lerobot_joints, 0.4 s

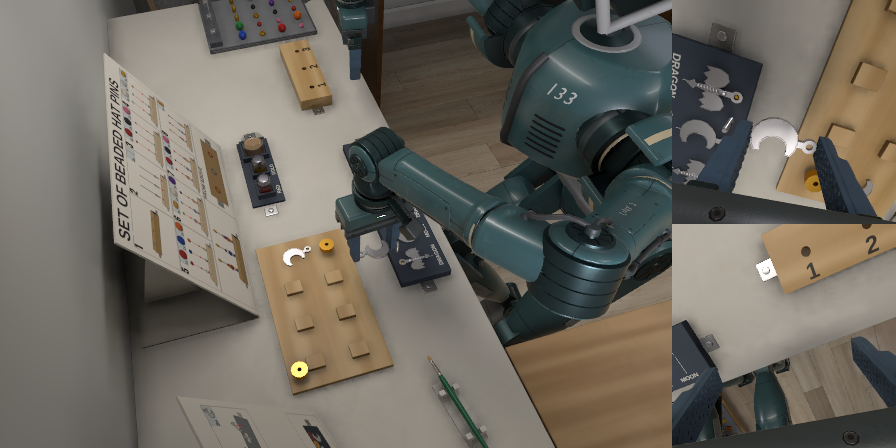R joints 121 74 -101 122 -73 102 -123, 347 -315 132, 0 0 -100, -15 -99 0, 110. L joints 115 34 -110 106 -72 80 -16, 432 120 75, 1 0 -100, 99 13 1, 53. Torso joints 247. Base. Camera 612 661 843, -14 -61 -78, -97 25 -3
{"right_j1.pos": 121.2, "right_j2.pos": 74.3, "right_j3.pos": -100.6, "right_j4.pos": 122.1, "right_j5.pos": -72.5, "right_j6.pos": 101.9, "right_j7.pos": -122.6, "right_grip.pos": 100, "left_j1.pos": 115.1, "left_j2.pos": 33.5, "left_j3.pos": -109.7, "left_j4.pos": 105.7, "left_j5.pos": -71.7, "left_j6.pos": 79.6, "left_j7.pos": -15.9, "left_grip.pos": 49, "t1.pos": 246.7, "forward.pos": 0.0, "left.pos": 0.0, "turn_left.pos": 0.0}

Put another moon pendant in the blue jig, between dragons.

{"right_j1.pos": 121.2, "right_j2.pos": 74.3, "right_j3.pos": -100.6, "right_j4.pos": 122.1, "right_j5.pos": -72.5, "right_j6.pos": 101.9, "right_j7.pos": -122.6, "right_grip.pos": 100, "left_j1.pos": 114.0, "left_j2.pos": 19.2, "left_j3.pos": -105.1, "left_j4.pos": 105.8, "left_j5.pos": -70.2, "left_j6.pos": 77.6, "left_j7.pos": -5.0, "left_grip.pos": 47, "t1.pos": 246.7, "forward.pos": 0.0, "left.pos": -0.1, "turn_left.pos": 0.0}
